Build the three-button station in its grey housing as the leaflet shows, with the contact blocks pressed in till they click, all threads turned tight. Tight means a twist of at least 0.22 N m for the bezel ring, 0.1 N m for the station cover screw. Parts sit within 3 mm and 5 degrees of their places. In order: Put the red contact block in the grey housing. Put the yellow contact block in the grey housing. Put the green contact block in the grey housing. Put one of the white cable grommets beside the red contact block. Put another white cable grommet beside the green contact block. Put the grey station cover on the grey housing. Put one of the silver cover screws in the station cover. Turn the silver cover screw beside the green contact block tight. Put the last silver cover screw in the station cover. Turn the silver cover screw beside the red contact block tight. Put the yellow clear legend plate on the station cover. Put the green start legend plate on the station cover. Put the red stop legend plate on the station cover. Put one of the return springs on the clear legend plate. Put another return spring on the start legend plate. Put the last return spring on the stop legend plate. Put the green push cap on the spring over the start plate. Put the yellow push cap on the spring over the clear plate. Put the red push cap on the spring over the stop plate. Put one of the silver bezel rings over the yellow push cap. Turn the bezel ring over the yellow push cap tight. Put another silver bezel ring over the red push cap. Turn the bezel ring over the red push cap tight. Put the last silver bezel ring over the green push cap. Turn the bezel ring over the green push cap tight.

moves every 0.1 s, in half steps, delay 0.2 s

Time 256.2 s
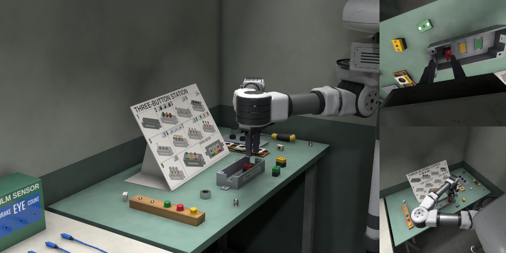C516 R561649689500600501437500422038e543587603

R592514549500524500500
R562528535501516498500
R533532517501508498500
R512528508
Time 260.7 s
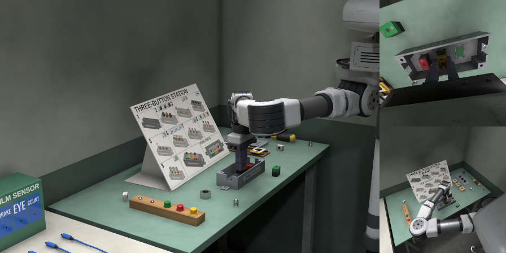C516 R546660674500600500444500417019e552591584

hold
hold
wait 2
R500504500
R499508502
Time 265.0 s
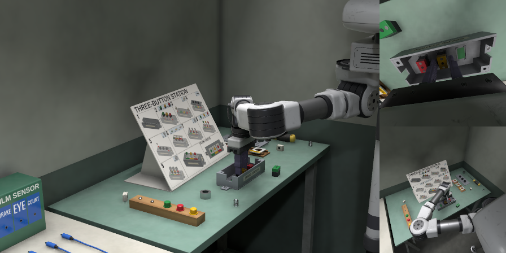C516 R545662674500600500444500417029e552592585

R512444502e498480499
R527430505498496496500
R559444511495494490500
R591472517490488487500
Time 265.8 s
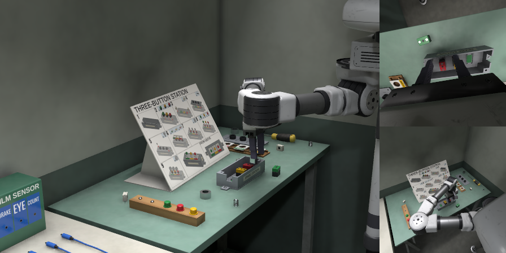C516 R566649678509599495452500412050e548586593

R529532506
R512524502
R503514500
R500506500
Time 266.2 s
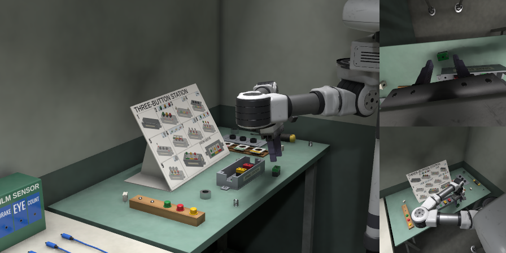C516 R576654680515599492456500410050e545590597

hold
hold
hold
R497514500
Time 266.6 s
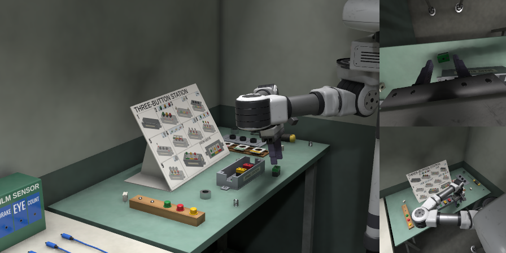C516 R577655680515599493456500410050e545590597

R497528500
R499538502
R500536500e500528500
R500528500e500522500
R500516500
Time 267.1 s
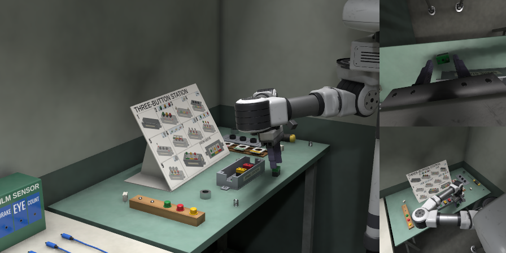C516 R576661680515599492456500410050e545594597

R500506500
hold
hold
R500500500498500499462
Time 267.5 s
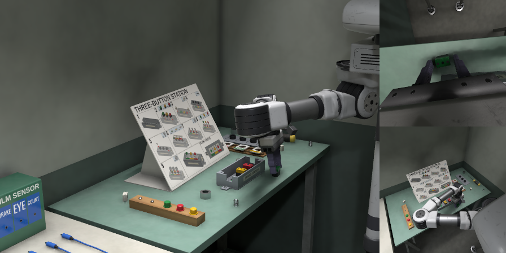C516 R576664680515599492456500410050e545595597

hold
hold
hold
hold
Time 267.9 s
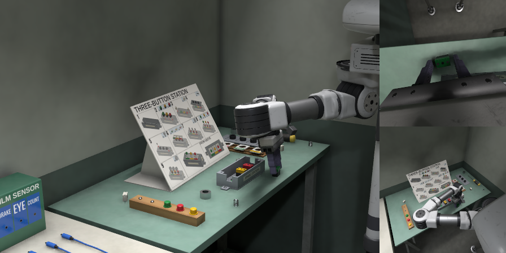C516 R576664680516598492456500410050e545595598

hold
hold
hold
R500488500
R497472500500498500500
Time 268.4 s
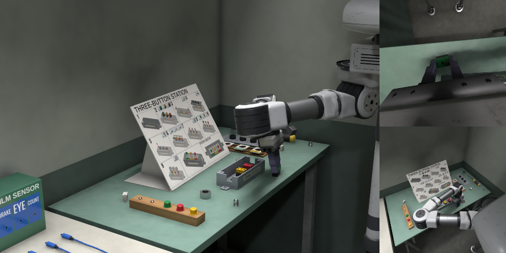C516 R576664680516598492456500410031e545595598

R490442497500488500500
R478422492500476500500
R460430482500456500500
R443454475500436500500
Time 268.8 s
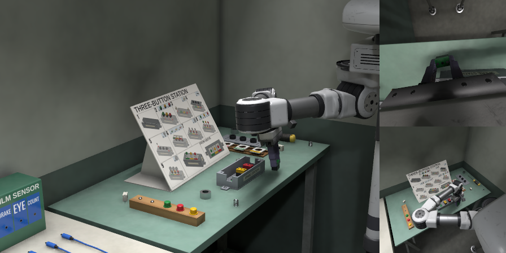C516 R574651679516598494466500406031e546590595

R428478471501420498500
R419492468500412500500
R418500467500408500500
R418502464499408502500
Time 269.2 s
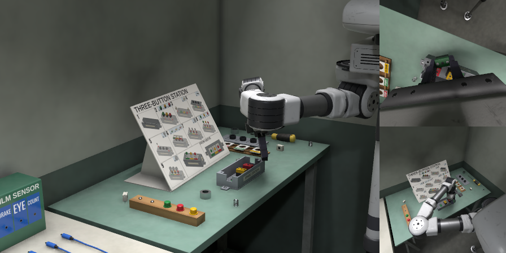C516 R561647674518598503514500401031e554586582

R419500466500412503500
R424502469500420503500
R441512477500436500500e521508478
R460526485500456500500e513516485
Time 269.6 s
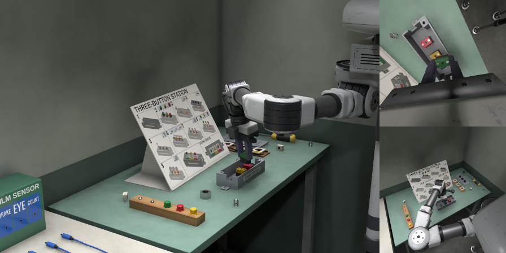C516 R545647666512598513569501428031e562585572

R481544492500478500500e504526495
R493556496500492500500
R500552500
R500534500
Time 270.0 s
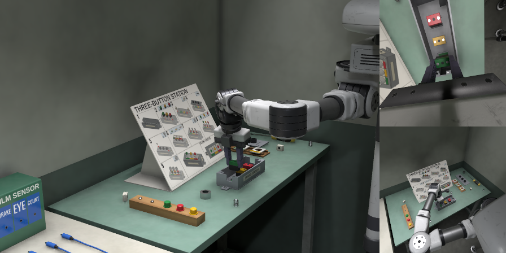C516 R539655664510598515583500444031e564590571

R500514500
hold
hold
hold
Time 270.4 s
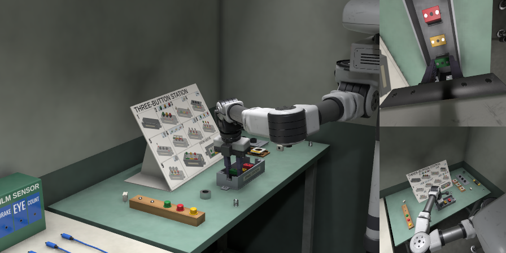C516 R539660664510598515583500444031e564592571

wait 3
R498502499
R498504496502500501500
R498506496
hold
R500504500
R500504500
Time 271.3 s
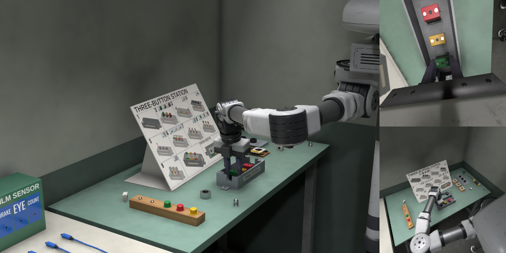C516 R539661663509598516583501444031e564592570

R500504500
hold
R499504502
hold
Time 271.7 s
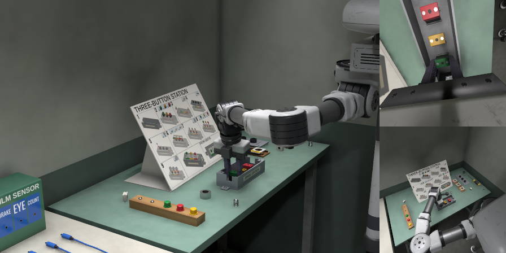C516 R539661663509598516583501444031e564593570

hold
R498502499
hold
hold
R498502499
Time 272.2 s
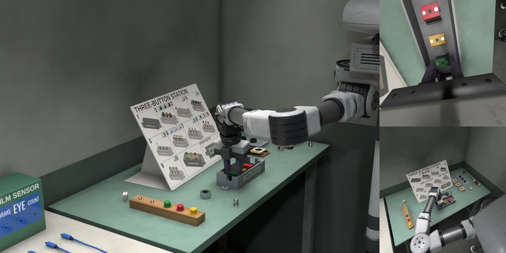C516 R539662664509598516583501444031e564593570

R498504499
R498508499
R500512500
R500516500
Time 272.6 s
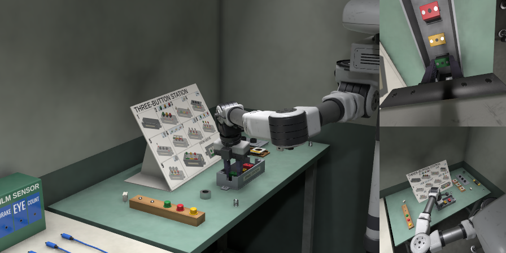C516 R539662664510598516583501444031e564593570

R500522500497500500500
R500526500
R500530500
hold
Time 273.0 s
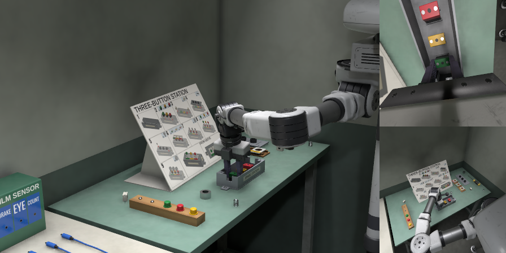C516 R539663664509598515583501444031e564593571

R500528500
R498516499
R498506499500500500500
R498500499
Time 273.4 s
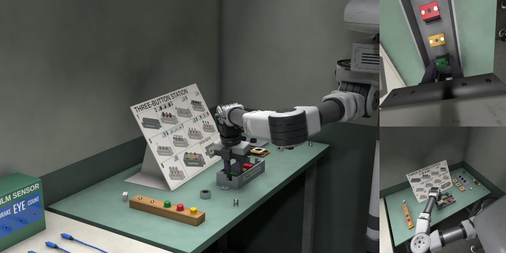C516 R539663664509598516583501444031e564593571

R498496499
hold
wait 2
R498496499500500500510
hold
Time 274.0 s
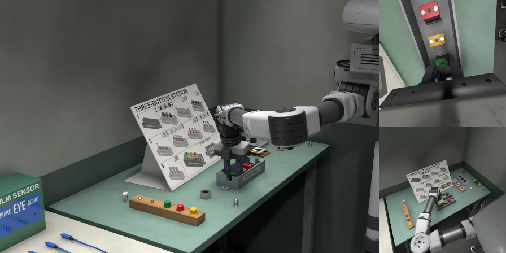C516 R539663664509598515583501444031e564593570

hold
hold
hold
hold
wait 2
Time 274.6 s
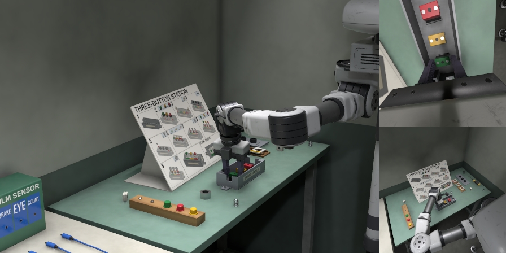C516 R539662663509598516583501444041e564593570

R500486500
R502472501
R506452508500496500500
R513444522499490502491
R528458547496476502500
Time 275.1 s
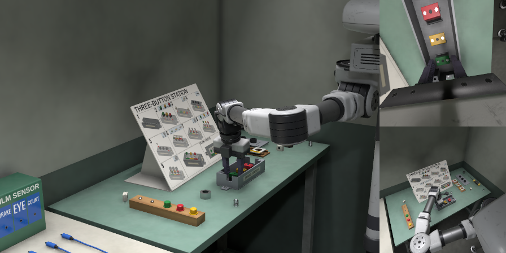C516 R539658664509598516583501444041e564590570

R546480573496464502500
R559496594494454500500
R567500607493448502500e428488601
R570502612493444502500
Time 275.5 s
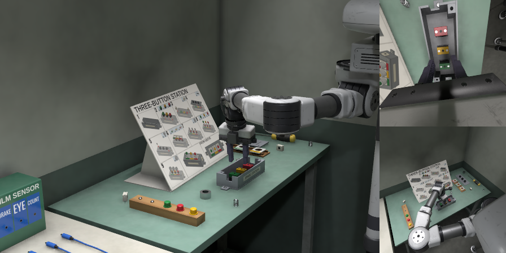C516 R546651675505599515592501461031e556584580

R572500613493444502500
R572500613494444500500
R570500612493444499500
R570502612494442498500
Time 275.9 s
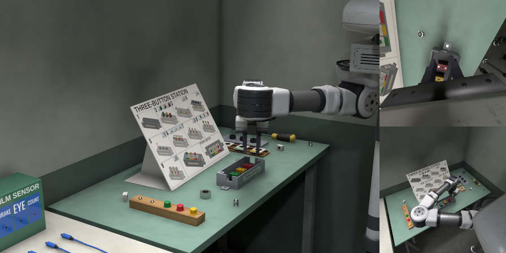C516 R560651698499599510600501497032e542582608

R573500612494442498500
R573500612494444498500
R573500612494444498500
R570502606494446498500
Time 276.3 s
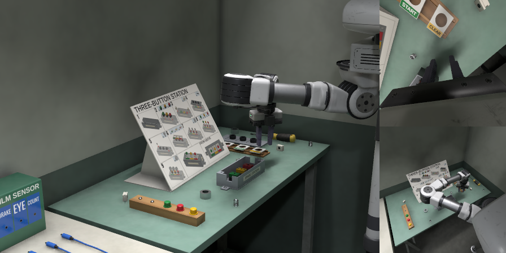C516 R576651724498600504591500541032e538581641

R565504597497452497500
R549516573497464497500
R529530546498476499500
R513532522
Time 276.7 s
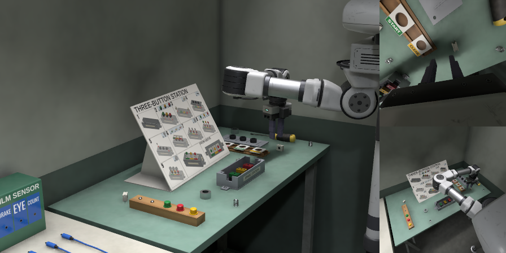C516 R588652742499600500574500567032e543582667

R505524507
R502514501501500498500
hold
hold
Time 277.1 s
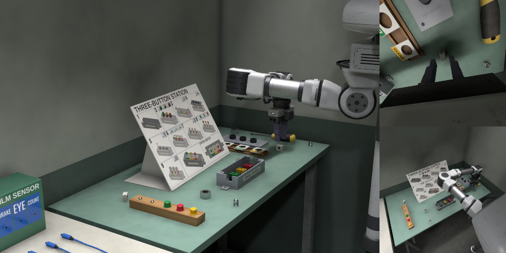C516 R591657746500600500569501572032e544585670

hold
hold
R500512500500498500500
R501524498
R501532498
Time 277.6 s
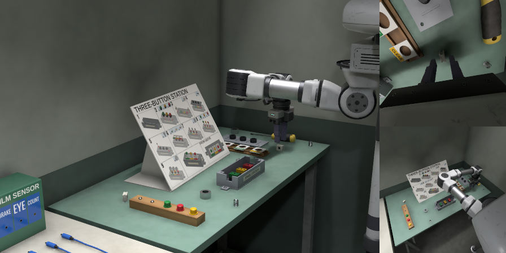C516 R591658746500600500569500573032e544585670

R501532498
R500524500
R500514500
R500506500
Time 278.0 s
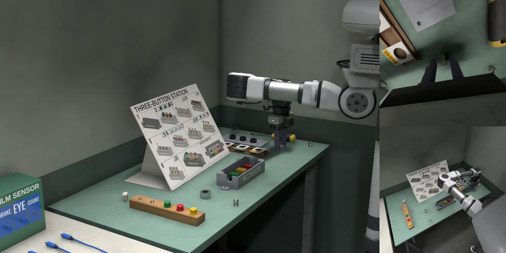C516 R591665746500600500568500573032e544588671

hold
hold
R500500500500500500476
hold
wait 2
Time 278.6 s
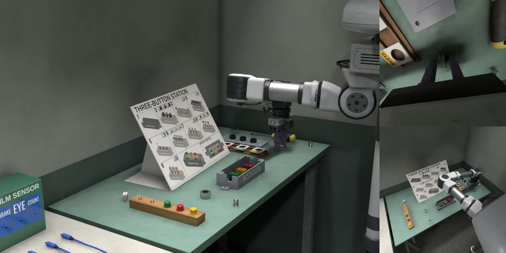C516 R591665746500600500568500573032e544589671

hold
hold
R500500500500500500495
hold
R500500500500500500504
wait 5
R498484499
R495466496e498486493
